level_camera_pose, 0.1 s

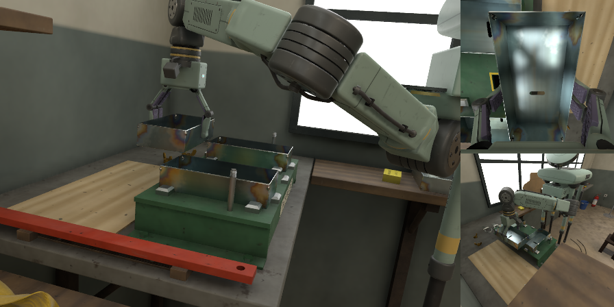R -98 139 781, -1 100 0, -97 -1 23, 100. Base. Camera 289, 2 23 97, 100 -9 0
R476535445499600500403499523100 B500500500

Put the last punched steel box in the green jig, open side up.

R482535445500600500400500492084
